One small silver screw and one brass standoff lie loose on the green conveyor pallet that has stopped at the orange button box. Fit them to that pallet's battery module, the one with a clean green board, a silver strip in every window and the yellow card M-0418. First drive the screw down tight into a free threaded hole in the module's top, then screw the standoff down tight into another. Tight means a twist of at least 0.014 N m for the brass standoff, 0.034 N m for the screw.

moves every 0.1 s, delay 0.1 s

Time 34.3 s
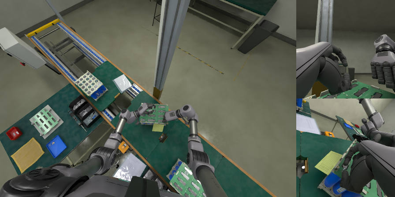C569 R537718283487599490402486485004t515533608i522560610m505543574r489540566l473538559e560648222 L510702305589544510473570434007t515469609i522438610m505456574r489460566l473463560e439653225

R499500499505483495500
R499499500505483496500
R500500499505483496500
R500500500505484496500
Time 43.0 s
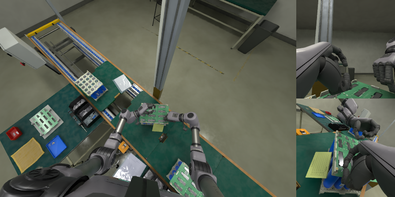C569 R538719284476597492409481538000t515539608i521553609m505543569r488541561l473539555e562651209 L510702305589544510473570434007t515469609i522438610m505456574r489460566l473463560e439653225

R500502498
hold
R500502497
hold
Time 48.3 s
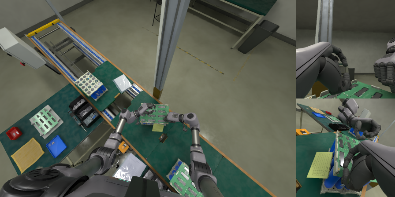C569 R538719283477597492409481538000t516539607i521553609m505543569r488541560l473539555e562651208 L510702305589544510473570434007t515469609i522438610m505456574r489460566l473463560e439653225

R500500500
hold
R500500499
R500499500
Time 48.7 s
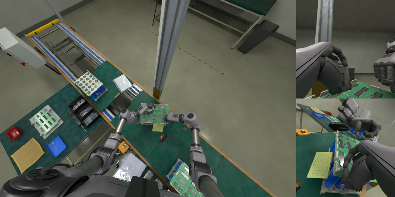C569 R538719283477597492409481538000t516539607i521553610m505543569r488541560l473539555e562651208 L510702305589544510473570434007t515469609i522438610m505456574r489460566l473463560e439653225

hold
R500498500
hold
hold
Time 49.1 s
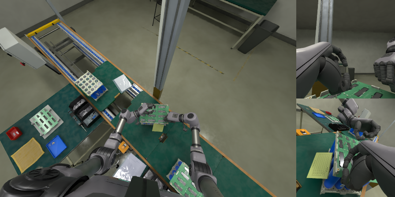C569 R538718283477597492409481538000t516539608i521553610m505543569r488541560l473539555e562651208 L510702305589544510473570434007t515469609i522438610m505456574r489460566l473463560e439653225

hold
hold
R500501501
hold
R499501501
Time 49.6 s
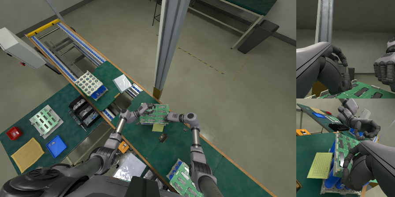C569 R538718283477597492409481538000t516539608i521553610m505543569r488541560l473539555e562651208 L510702305589544510473570434007t515469609i522438610m505456574r489460566l473463560e439653225

R499501501
hold
R500501501t500502500
hold
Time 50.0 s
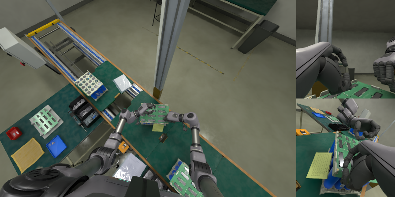C569 R538718283477597492409481538000t516539608i521553610m505543569r488541560l473539555e562651209 L510702305589544510473570434007t515469609i522438610m505456574r489460566l473463560e439653225

hold
hold
R499501500
hold
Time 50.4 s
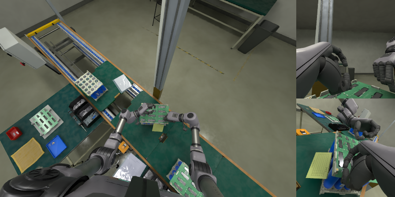C569 R538718284477597492409481538000t516539608i521553610m505543569r488541560l473539555e562651209 L510702305589544510473570434007t515469609i522438610m505456574r489460566l473463560e439653225

R499501500
R499501500
R499502500
hold
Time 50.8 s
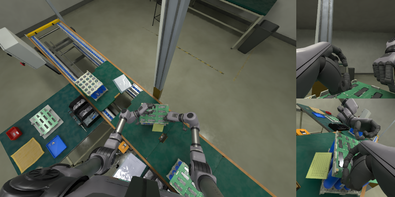C569 R538718284477597492409481538000t516539608i521553610m505543569r488541560l473539555e562651209 L510702305589544510473570434007t515469609i522438610m505456574r489460566l473463560e439653225

hold
hold
hold
R501500498
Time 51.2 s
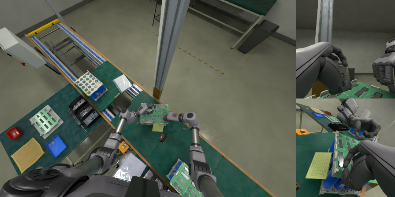C569 R537719284477597492409481538000t516539608i521553610m505543569r488541560l473539555e562651209 L510702305589544510473570434007t515469609i522438610m505456574r489460566l473463560e439653225

R502500498
R502500498
R502500499i500498499
Rt500501499i500498499
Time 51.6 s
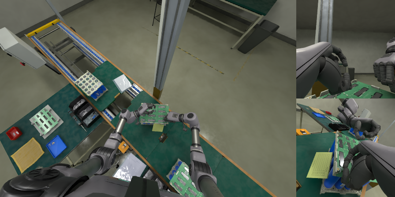C569 R538719283477597492409481538000t516540608i521551609m505543569r488541560l473539555e562651209 L510702305589544510473570434007t515469609i522438610m505456574r489460566l473463560e439653225

R501500499
hold
hold
hold
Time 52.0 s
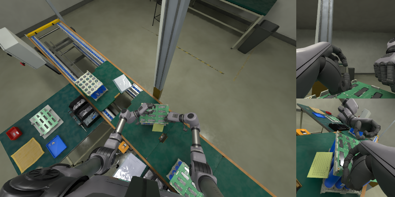C569 R538719283477597492409481538000t515540608i521551609m505543569r488541560l473539555e562651208 L510702305589544510473570434007t515469609i522438610m505456574r489460566l473463560e439653225

hold
hold
hold
hold
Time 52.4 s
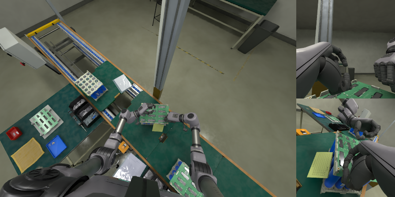C569 R538719283477597492409481538000t515540608i521551609m505543569r488541560l473539555e562651208 L510702305589544510473570434007t515469609i522438610m505456574r489460566l473463560e439653225

hold
hold
hold
R502495499500503500500i500500499r500500501
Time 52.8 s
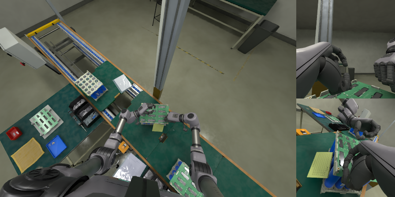C569 R538719283477597492409481538000t515540608i521551609m505543569r488541560l473539555e562651208 L510702305589544510473570434007t515469609i522438610m505456574r489460566l473463560e439653225

R503490497500506500500t500497500i500504500m500500502r500499503l500499502
R507485494500509499500t500492501i501509501m500500505r500499505l500499504
R510483492500512498500t500491501i501510501m500500505r500499505l500499504
R515484490500514496500
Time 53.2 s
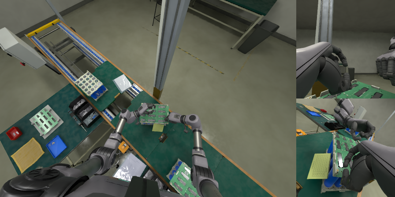C569 R540714282477597494413482546000t515535608i522557609m505543572r489540564l473538558e563651203 L510702305589544510473570434007t515469609i522438610m505456574r489460566l473463560e439653225

R519486487500515495500r500500501
R519487487501515495500t500499500
R517489488501513496500
R513491491501510496500
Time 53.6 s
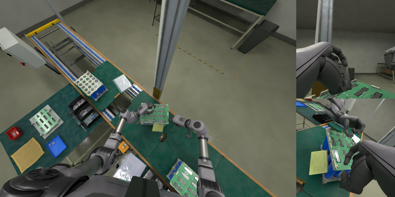C569 R548708277483599499424487563007t515531608i522562610m505543574r489540566l473537559e568650189 L510702305589544510473570434007t515469609i522438610m505456574r489460566l473463560e439653225

R510494494500507497500
R504497497
hold
R500500500
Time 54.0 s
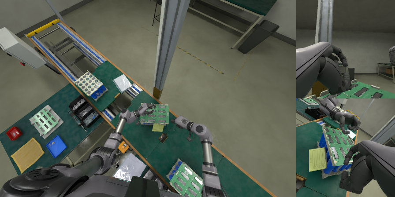C569 R551706275486599500429490569007t515531608i522562610m505543574r489540566l473537559e572648183 L510702305589544510473570434007t515469609i522438610m505456574r489460566l473463560e439653225

hold
hold
R498499502501501500500
R496497507504503502500
R492494513508506505500
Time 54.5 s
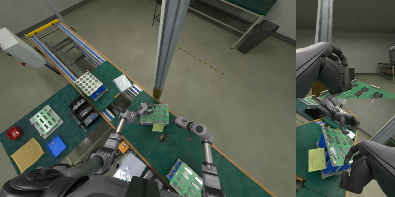C569 R551706275486599501429489570007t515531608i522562610m505543574r489540566l473537559e572648183 L510702305589544510473570434007t515469609i522438610m505456574r489460566l473463560e439653225

R490490520513509507500
R490487526516513509500
R495484530518518510500
R502485531517523510500
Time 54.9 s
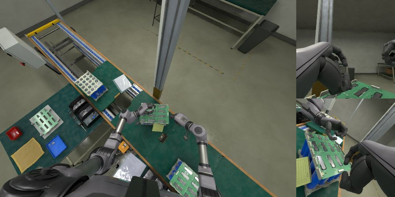C569 R547701285477595522443468575007t515531608i522562610m505543574r489540566l473537559e567649181 L510702305589544510473570434007t515469609i522438610m505456574r489460566l473463560e439653225

R512488528516528510500
R522494523513533509500
R531503513508538508500
R537516501501540507500
